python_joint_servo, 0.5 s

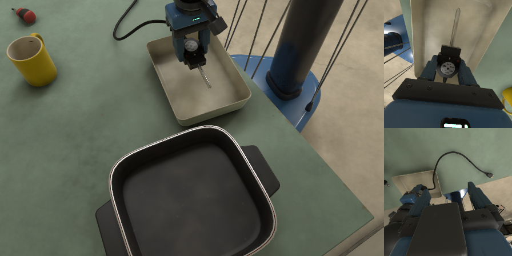R joints -30 23 90 0 -113 30, 499 26 1059, 0 0 -100, 0 -100 0, 94. L joints -5 -3 92 0 -90 -85, 418 189 884, 0 0 -100, 100 1 0, 49. Torso joints 845. Camera 615 664 1403, -19 -47 -86, -92 39 -1
right.servo_j([-0.524, 0.406, 1.571, 0.000, -1.978, 0.524])
right.gripper.move(0.094)
left.servo_j([-0.080, -0.044, 1.612, -0.003, -1.566, -1.477])
left.gripper.move(0.049)
torso.move(0.845)

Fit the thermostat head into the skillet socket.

right.servo_j([-0.523, 0.408, 1.568, 0.000, -1.976, 0.523])
left.servo_j([-0.049, 0.037, 1.525, -0.024, -1.565, -1.508])
left.gripper.move(0.039)
